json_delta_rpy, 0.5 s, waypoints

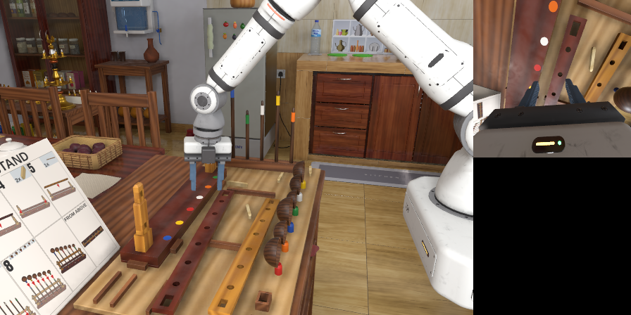R 636 -90 117, 7 -2 -100, -95 -31 -6, 54. Base. Camera 393 785 542, 17 -92 -36, -98 -18 -1

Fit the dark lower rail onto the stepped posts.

{"arm": {"position": {"x": -12.9, "y": 79.3, "z": -39.9}, "rotation": {"roll": 0.6, "pitch": 3.8, "yaw": -19.9}}, "base": {"forward": 0.2, "left": 0.0, "turn_left": 0.0}}
